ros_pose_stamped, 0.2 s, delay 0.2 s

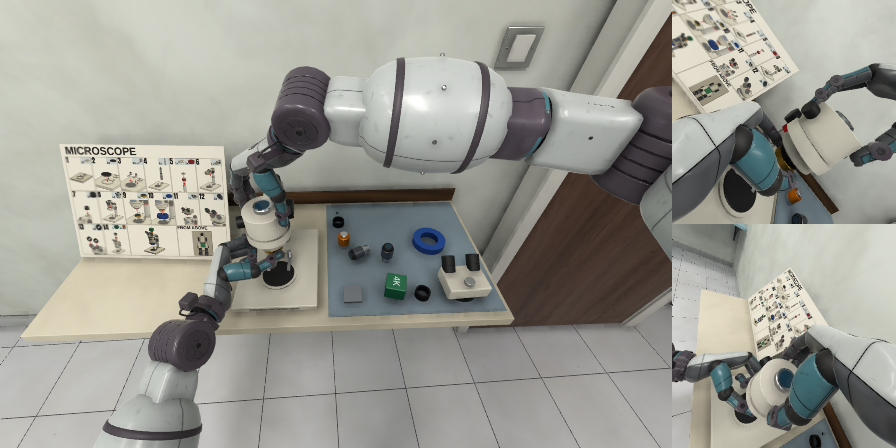R 692 119 974, 0 0 -100, 65 76 0, 80, tips 20 6 153, 35 107 155, 9 105 154. L 688 124 864, 52 -85 -5, -85 -52 -1, 25, tips 21 -26 153, 22 -87 155, 9 -56 79. Base. Head -3 43. Camera 232 -4 1351, 73 -4 -68, -5 -100 0
right_pose: {position: {x: 0.6923, y: 0.1192, z: 0.9741}, orientation: {x: -0.344, y: -0.939, z: 0.001, w: 0.001}}
right_gripper: {position: 0.0800}
right_thumb: {thumb_x: 0.0204, thumb_y: 0.0056, thumb_z: 0.1533}
right_index: {index_x: 0.0346, index_y: 0.1065, index_z: 0.1548}
right_middle: {middle_x: 0.0089, middle_y: 0.1054, middle_z: 0.1540}
left_pose: {position: {x: 0.6882, y: 0.1237, z: 0.8642}, orientation: {x: 0.630, y: -0.357, z: 0.603, w: 0.335}}
left_gripper: {position: 0.0252}
left_thumb: {thumb_x: 0.0210, thumb_y: -0.0258, thumb_z: 0.1530}
left_index: {index_x: 0.0223, index_y: -0.0870, index_z: 0.1548}
left_middle: {middle_x: 0.0089, middle_y: -0.0558, middle_z: 0.0790}
base: {forward: 0.0000, left: 0.0000, turn_left: 0.000}
head: {pan: -0.052, tilt: 0.747}

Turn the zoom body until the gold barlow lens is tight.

right_pose: {position: {x: 0.6915, y: 0.1196, z: 0.9740}, orientation: {x: -0.643, y: -0.766, z: 0.000, w: -0.002}}
right_gripper: {position: 0.0653}
right_thumb: {thumb_x: 0.0232, thumb_y: 0.0267, thumb_z: 0.1531}
right_index: {index_x: 0.0333, index_y: 0.0964, index_z: 0.1547}
right_middle: {middle_x: 0.0090, middle_y: 0.0963, middle_z: 0.1530}
left_pose: {position: {x: 0.6882, y: 0.1237, z: 0.8649}, orientation: {x: 0.630, y: -0.357, z: 0.604, w: 0.334}}
left_gripper: {position: 0.0105}
left_thumb: {thumb_x: 0.0228, thumb_y: -0.0437, thumb_z: 0.1497}
left_index: {index_x: 0.0252, index_y: -0.0684, index_z: 0.1505}
left_middle: {middle_x: 0.0089, middle_y: -0.0549, middle_z: 0.0796}
base: {forward: 0.0000, left: 0.0001, turn_left: 0.000}
